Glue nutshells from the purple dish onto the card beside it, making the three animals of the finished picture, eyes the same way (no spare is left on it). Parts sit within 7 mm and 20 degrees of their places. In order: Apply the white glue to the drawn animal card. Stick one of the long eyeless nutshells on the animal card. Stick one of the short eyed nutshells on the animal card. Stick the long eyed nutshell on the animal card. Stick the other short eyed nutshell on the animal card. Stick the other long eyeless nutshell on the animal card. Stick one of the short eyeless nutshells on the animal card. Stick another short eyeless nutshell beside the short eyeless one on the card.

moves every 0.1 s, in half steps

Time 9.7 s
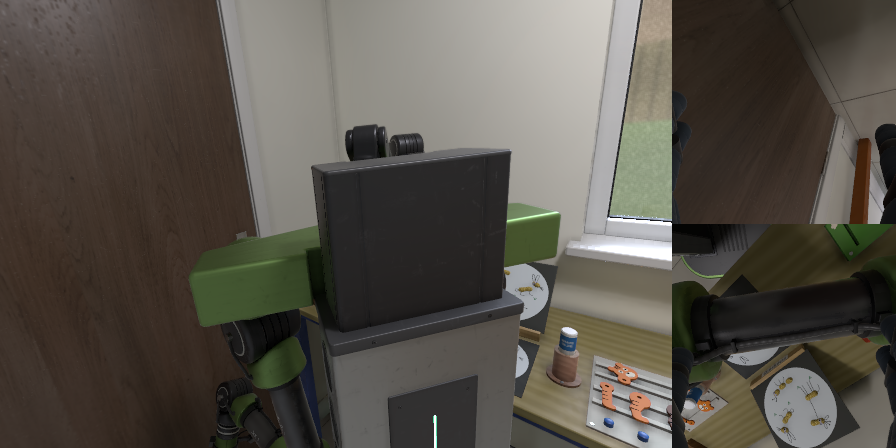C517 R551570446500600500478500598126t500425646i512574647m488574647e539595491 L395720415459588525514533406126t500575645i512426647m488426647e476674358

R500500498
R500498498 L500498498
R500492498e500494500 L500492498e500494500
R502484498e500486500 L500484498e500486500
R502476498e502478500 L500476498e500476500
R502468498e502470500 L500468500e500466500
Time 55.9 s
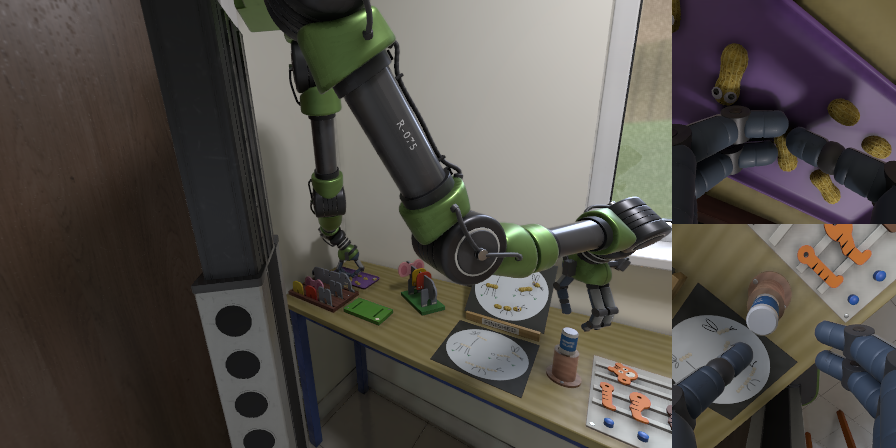C517 R622607394500600500512500401044t500469646i512530647m488530647e540544355 L502651552500600500597500476001t500510630i512494630m488489631e490550483

L500484498
L500476498
L498470498
L498476498
hold
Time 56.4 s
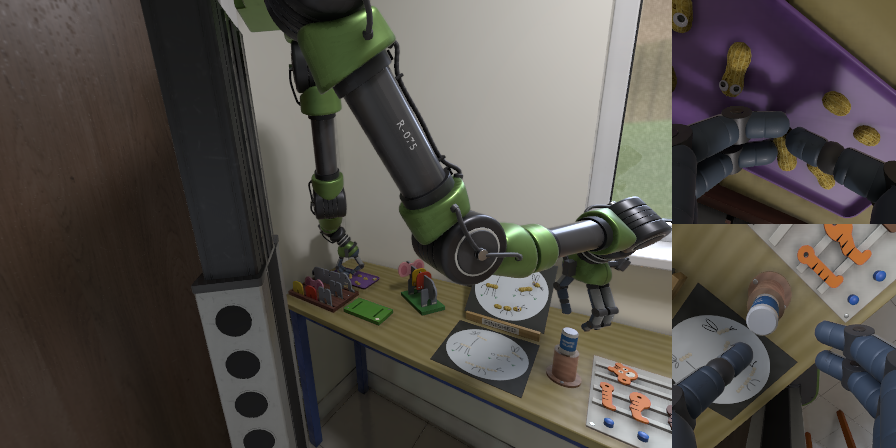C517 R622607394500600500512500401044t500469646i512530647m488530647e540544355 L502648552500600500597500476001t500510630i512494629m488489632e490551480

L498492498
hold
hold
hold
L507476486
L518450471
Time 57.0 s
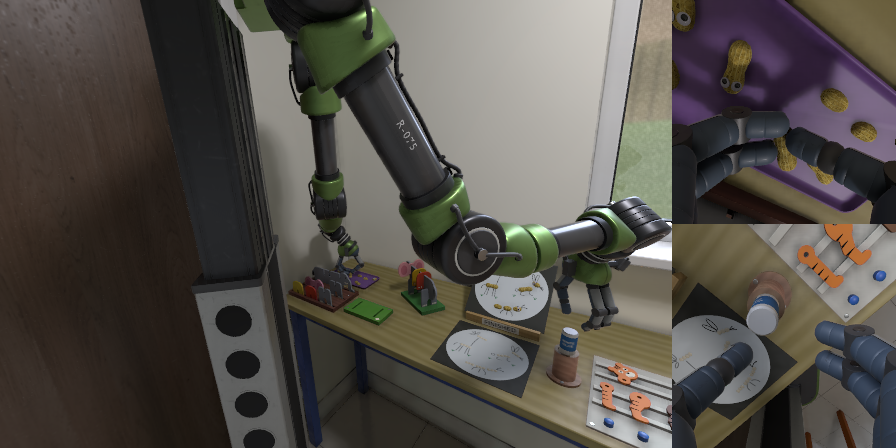C517 R622607394500600500512500401044t500469646i512530647m488530647e540544355 L503646552500600500597500477001t500510630i512494629m488489632e490551479

L532412448
L543382427
L552360411
L561350398
L568356387498502500500m500506496
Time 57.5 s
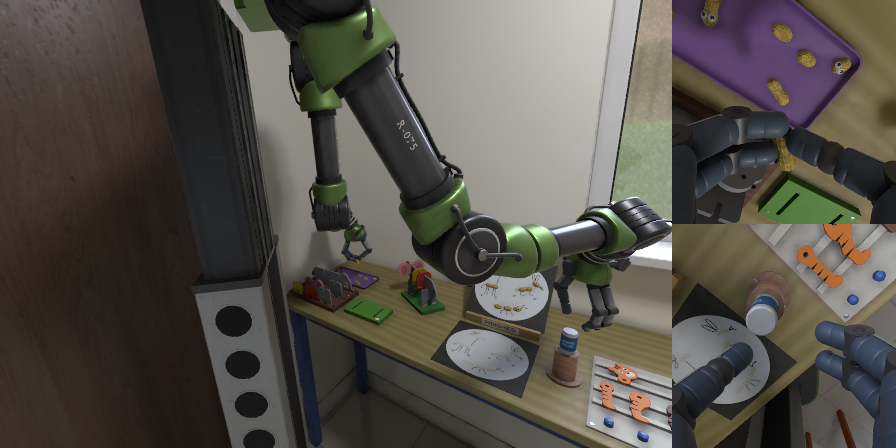C517 R622607393500600500512500401044t500469646i512530647m488530647e540544355 L512624538500600501597500477001t500510630i512494629m488489632e492554459

L577370373498506500500
L586394360498526500500
L593420348498550500500
L598448338498580500500
L600470333498600498500
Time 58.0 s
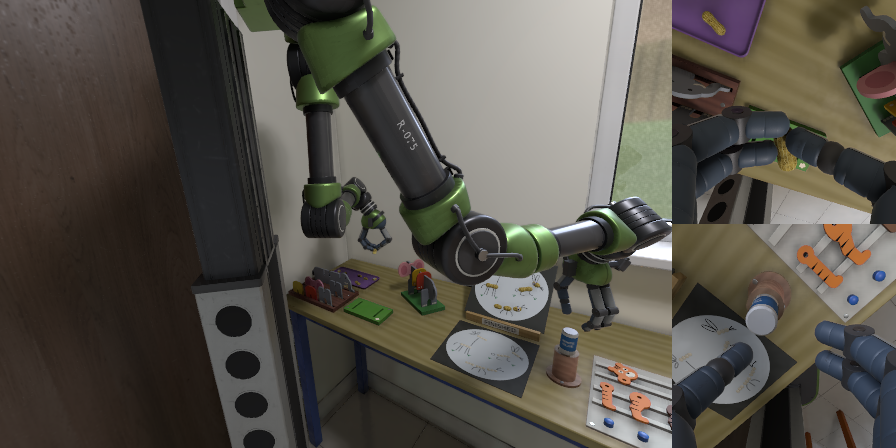C517 R622607393500600500512500401044t500469646i512530647m488530647e540544355 L528606511499600501588501452001t500510630i512494629m488489632e487553438

L602486331498614498500
L602496331498620498500
L602500331498624498500
L602502329498624498500
L602508329498624496500
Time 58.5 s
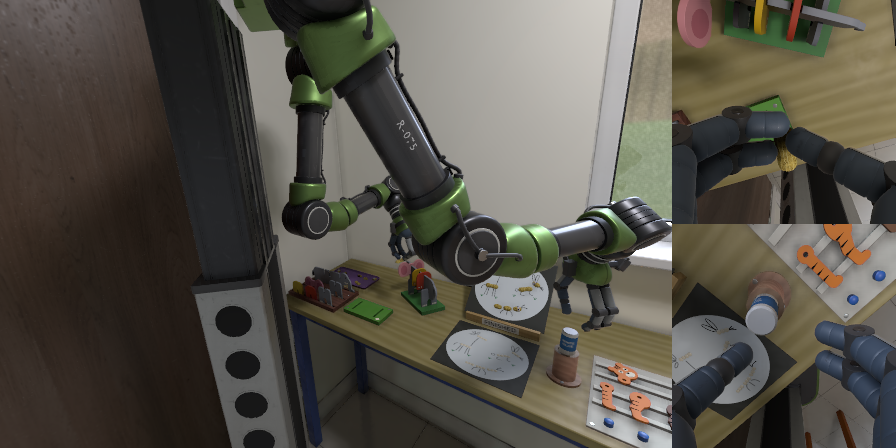C517 R622607393500600500512500401044t500469646i512530647m488530647e540544355 L548605480499600501530502405001t500510630i512494629m488489632e476552440

L602518331499624492500
L600540335499624488500
L595564340499624488500
L589594352498624494500
L582616365500624500500
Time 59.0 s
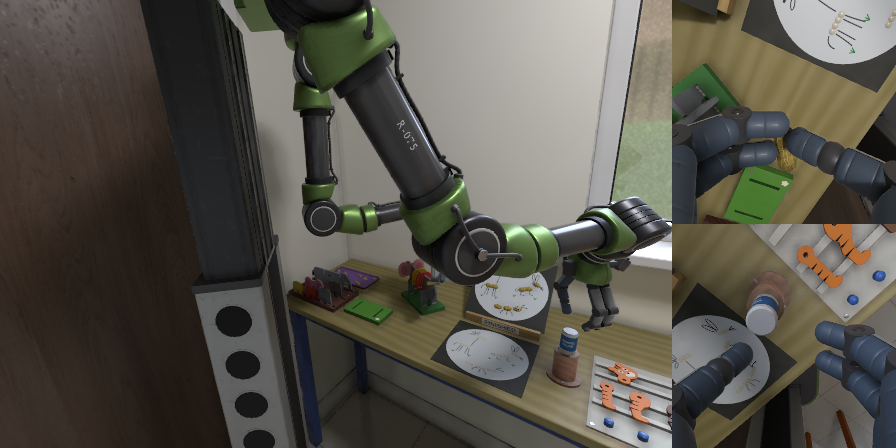C517 R622607393500600500512500401044t500469646i512530647m488530647e540544355 L566616451505600501452503412001t500510630i512494629m488489631e484554454

L573636377502622506500
L566648388501618508500
L555646404501596508500
L546632419500572504500
L528604444500542502500
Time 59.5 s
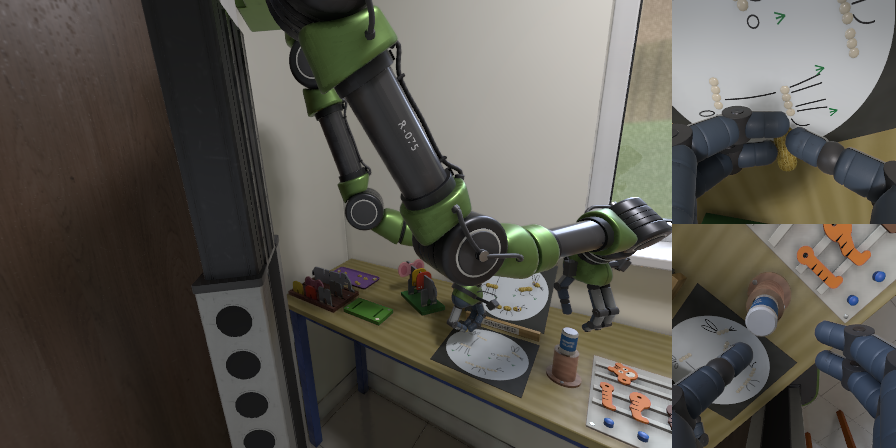C517 R622607393500600500512500401044t500469646i512530647m488530647e540544355 L579643431500600501408500460001t500510630i512494629m488489631e514552452

L515574465498522500500t500497499
L503544484
hold
hold
hold
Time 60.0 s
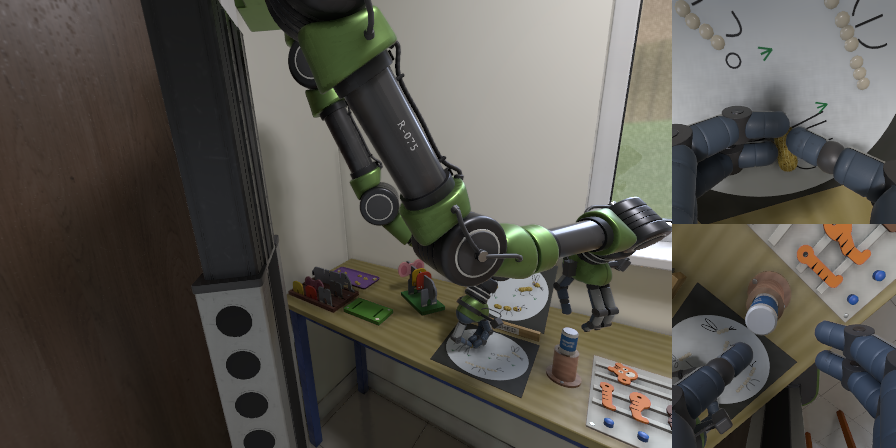C517 R622607393500600500512500401044t500469646i512530647m488530647e540544355 L580650428500600500406500466001t500510630i512494629m488489631e524548449

hold
hold
L504498504500468500500
L505500508500440500500
L505506508500438500500
L500510506
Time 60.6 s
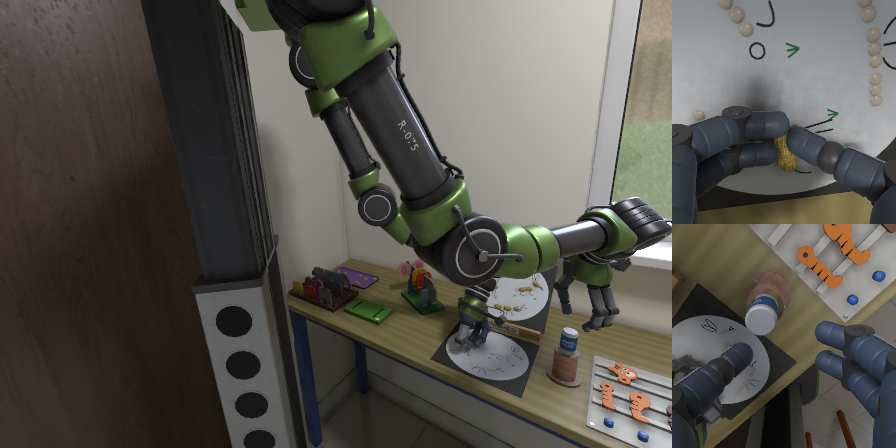C517 R622607393500600500512500401044t500469646i512530647m488530647e540544355 L581651429500600500417500444001t500510630i512494629m488489631e523549450

L500508502500480500500
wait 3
L498500500
hold
Lt500498499m500504498
Lt500499499m500502499
L498498500t500501500i500499500m500499500
Lt500502500i500497500m500498500
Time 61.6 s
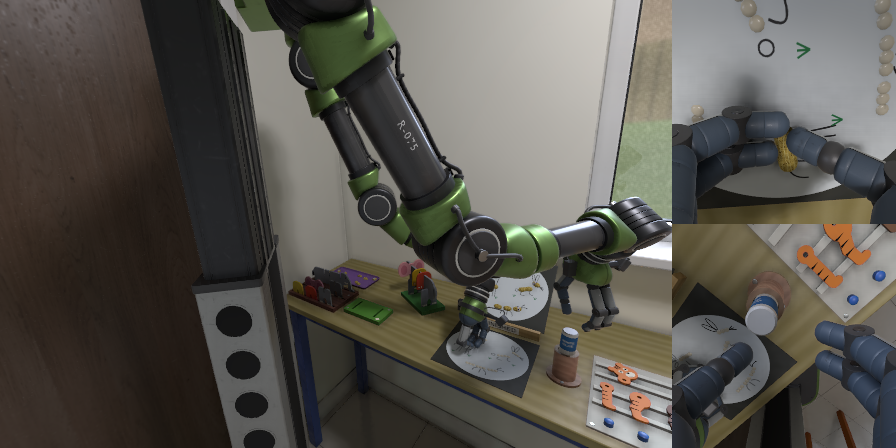C517 R622607393500600500512500401044t500469646i512530647m488530647e540544355 L581652429500600500420500440001t500510630i512494629m488489631e523549451

L498496500t500504500i500496500m500496500
L498484502498500502500t500505500i500495500m500495500
L498468506496500504500t500506500i500493501
L491436519494496502500i500494501
L481404537492494497500t500502499i500495501
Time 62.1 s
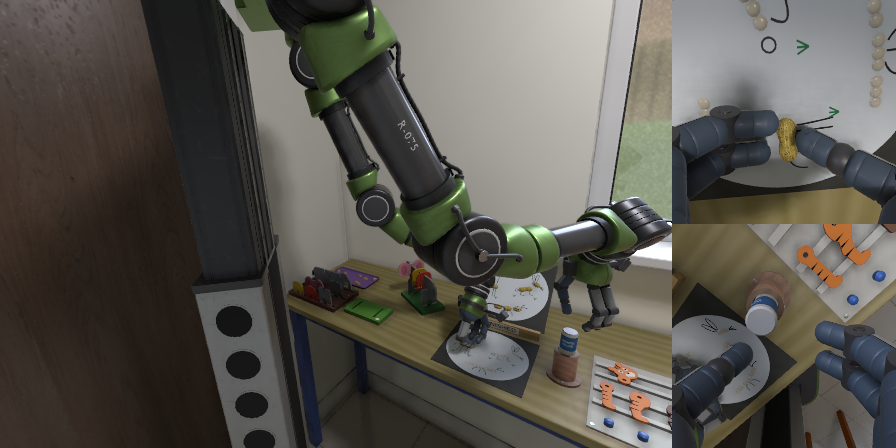C517 R622607393500600500512500401044t500469646i512530647m488530647e540544355 L581648430499600498420498440014t500517630i512487630m488484631e521550451

L468376558489484487500
L457356575486476477500
L445346592486466469500
L436346606486460465500
L429362621493456463500
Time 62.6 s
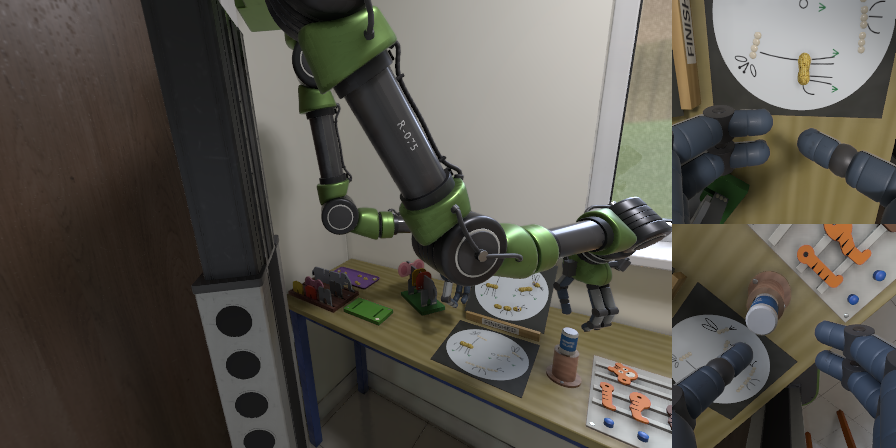C517 R622607393500600500512500401044t500469646i512530647m488530647e540544355 L574623444513599491431502428016t500517629i512484630m488484631e494554455

L422384637499454462500
L415416650506452468500
L411444660512452475500
L408470668515450483500
L408486672519450489500
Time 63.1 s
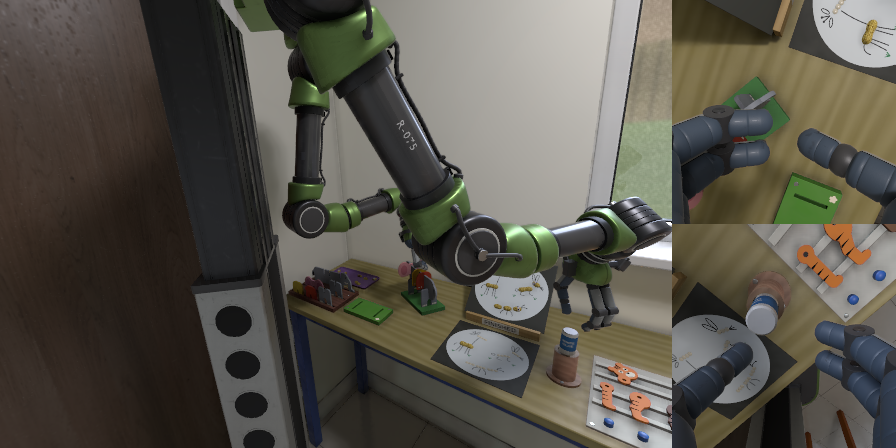C517 R622607393500600500512500401044t500469646i512530647m488530647e540544355 L560607472534594499457515411016t500517629i512484630m488484631e474552444

L408494674522448496500
L406500674522448498500
L406510674520448501500
L408522674516450505500
L412548668507450513500
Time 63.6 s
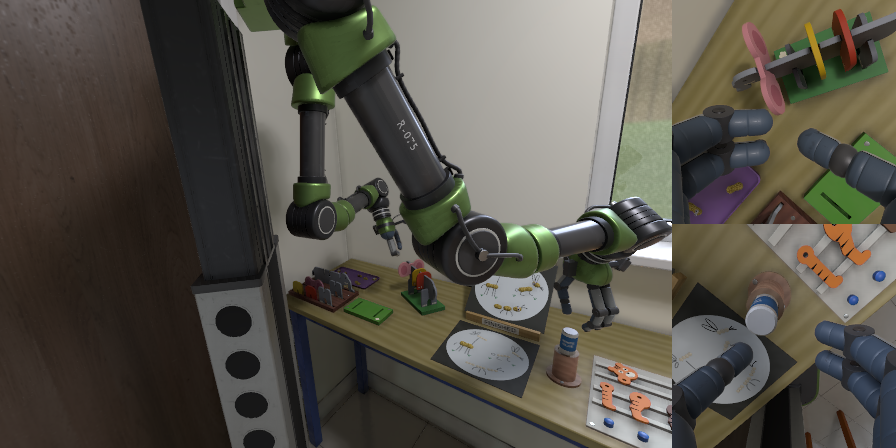C517 R622607393500600500512500401044t500469646i512530647m488530647e540544355 L543607505533592521488526404016t500517629i512484630m488484631e481552437

L416576661495450516500
L426606645483452519500
L435630630471454518500
L444638612465460520500
L453634595461466519500
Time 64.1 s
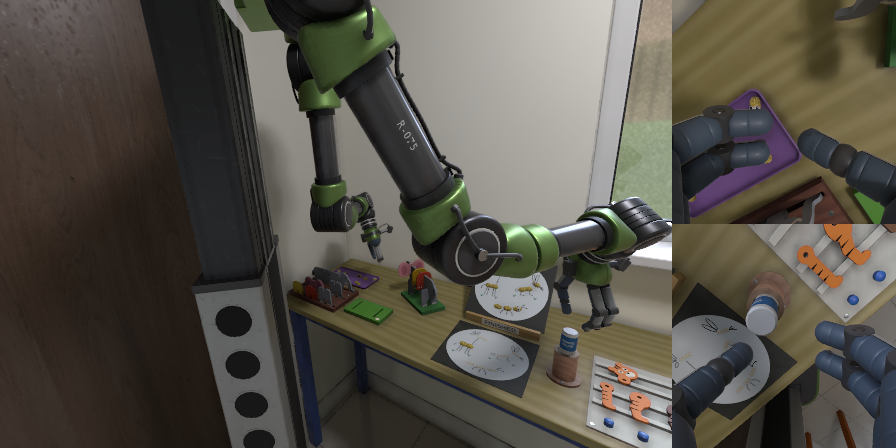C517 R622607393500600500512500401044t500469646i512530647m488530647e540544355 L530627532517597518515516402016t500517629i512484630m488484631e493554458

L460616577461474519500
L470590558461484517500
L477568542461492517500
L484542525469496512500
L489520511479498509500
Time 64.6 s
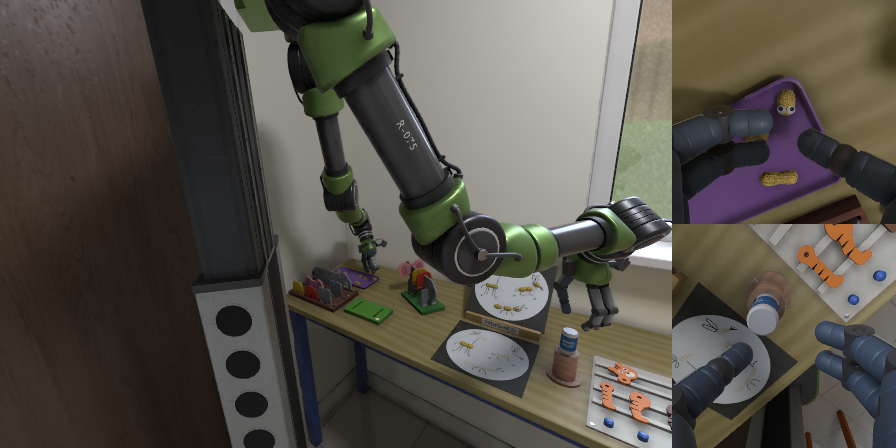C517 R622607394500600500512500401044t500469646i512530647m488530647e540544355 L524645544504600494526493404016t500517629i512484630m488484631e500547491

hold
hold
L498498496
hold
hold
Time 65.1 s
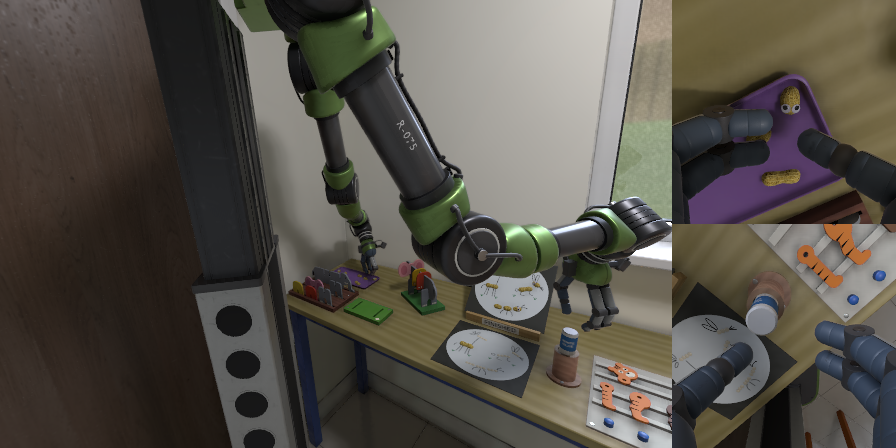C517 R622607393500600500512500401044t500469646i512530647m488530647e540544355 L524646544502599490526490404016t500517629i512484630m488484631e501544497

L503504480
L509510465
L509516459
L506516468
L503514482
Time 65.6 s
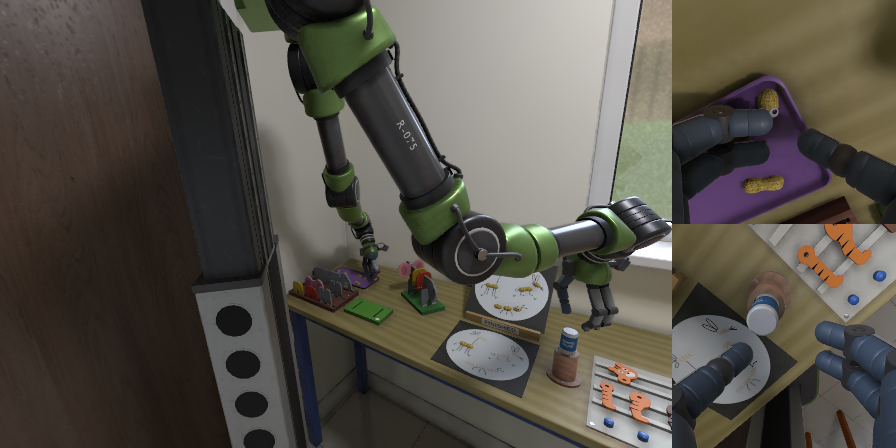C517 R622607394500600500512500401044t500469646i512530647m488530647e540544355 L525648540502599490526490404016t500517629i512484630m488484631e501546492

L501512490
L500508496
hold
hold
hold
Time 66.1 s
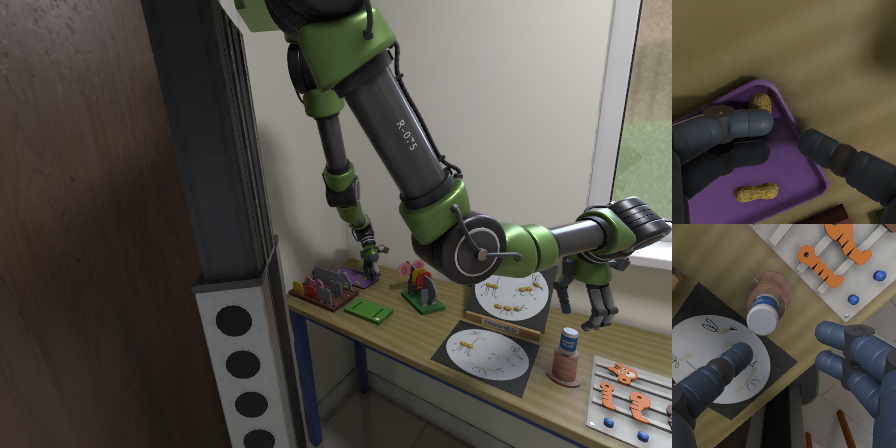C517 R622607394500600500512500401044t500469646i512530647m488530647e540544355 L525650539502599490526490404016t500517629i512485630m488484631e501546493

Li500499501
hold
hold
L492500495
L485500491
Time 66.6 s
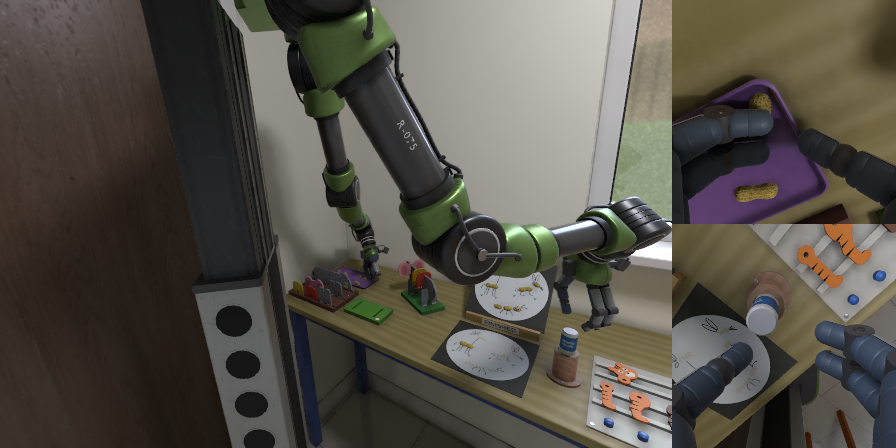C517 R622607394500600500512500401044t500469646i512530647m488530647e540544355 L525650539502599490526490404016t500517629i512485630m488484631e501546493

L479500488i500498501
L477500484
L475500486
L475500486i500498502
L475500486
